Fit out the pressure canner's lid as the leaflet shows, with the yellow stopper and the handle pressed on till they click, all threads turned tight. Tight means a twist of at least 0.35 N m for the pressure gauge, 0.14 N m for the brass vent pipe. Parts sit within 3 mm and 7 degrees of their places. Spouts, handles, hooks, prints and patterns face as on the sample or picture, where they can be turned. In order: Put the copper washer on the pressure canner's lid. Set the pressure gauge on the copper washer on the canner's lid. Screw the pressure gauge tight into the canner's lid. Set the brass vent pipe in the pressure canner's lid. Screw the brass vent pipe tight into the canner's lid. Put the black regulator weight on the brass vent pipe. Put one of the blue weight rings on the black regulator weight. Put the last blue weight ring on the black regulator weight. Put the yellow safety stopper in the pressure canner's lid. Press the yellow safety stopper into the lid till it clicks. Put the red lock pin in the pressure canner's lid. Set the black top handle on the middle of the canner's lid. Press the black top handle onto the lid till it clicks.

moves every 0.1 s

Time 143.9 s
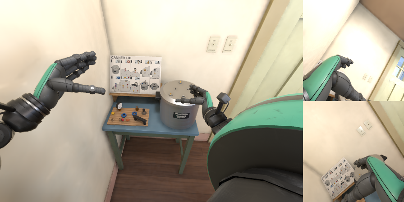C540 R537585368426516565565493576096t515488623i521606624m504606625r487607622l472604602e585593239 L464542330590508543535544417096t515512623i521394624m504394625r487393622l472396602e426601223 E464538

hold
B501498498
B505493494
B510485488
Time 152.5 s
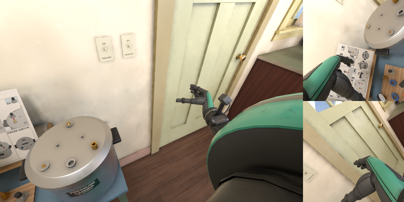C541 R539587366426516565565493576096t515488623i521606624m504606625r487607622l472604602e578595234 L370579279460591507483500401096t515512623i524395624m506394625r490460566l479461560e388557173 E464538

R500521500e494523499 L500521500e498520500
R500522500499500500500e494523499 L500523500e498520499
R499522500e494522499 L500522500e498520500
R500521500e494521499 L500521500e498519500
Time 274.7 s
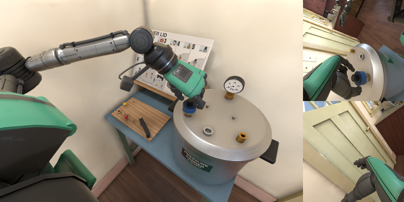C544 R637582221542516589591493458096t515488623i521606624m504606625r487607622l472604602e518594155 L524572323528591531426500567031t514486624i515423626m507456565r490458558l478459552e411537321 E538538

L493478515500496500500m500500507r500502507l500501503
L486486531501492500500m500500506r500500504l501501505
L479497541501488500500m500500505r500499503
L475507545500486500500t500499500m500501504r500500502l501501504
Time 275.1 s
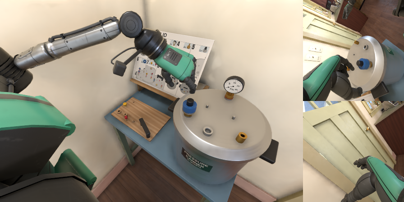C544 R637582221542516589591493458096t515488623i521606624m504606625r487607622l472604602e518594155 L517568336524591535418500557035t515488624i515420626m507456572r490458563l478460557e408536318 E538538

L474513545500484499500t500499500r500500502l501501503
L473516544501483500500l500500501
L472518542501482500500r500501501l500500501
L471519541501482500500r500501501
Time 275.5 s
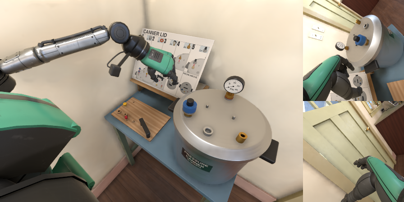C544 R637582221542516589591493458096t515488623i521606624m504606625r487607622l472604602e518594155 L505575355515590540406500535034t515487624i515420626m507457574r490459565l478461559e401535312 E538538

L470521539501482500500
L470522537501481500500r500501501
L470524535501481500500
L469525533502481500500
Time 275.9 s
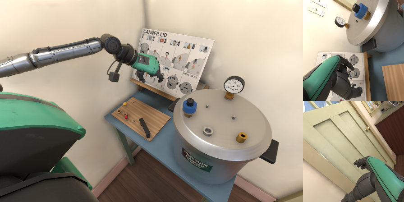C544 R637582221542516589591493458096t515488623i521606624m504606625r487607622l472604602e518594155 L492585370504590543400500509034t515487624i515420626m507457574r490460566l479461559e398534308 E538538

L468526531502481500500e495501494
L468527530501481500500e496502496
L468528529501481500500e498502498
L467529528501481501500e499501500
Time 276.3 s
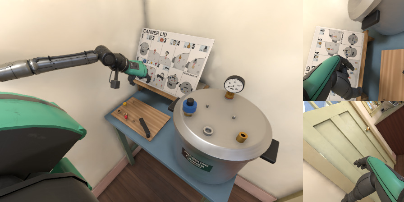C544 R637582221542516589591493458096t515488623i521606624m504606625r487607622l472604602e518594154 L478596383491589544402500481034t515487624i515420626m507457574r490460566l479461559e396534306 E538538

L466533525501481501500e500502501
L466535523501481500500e501503502
L466537521501481500500
L467538519501482501500
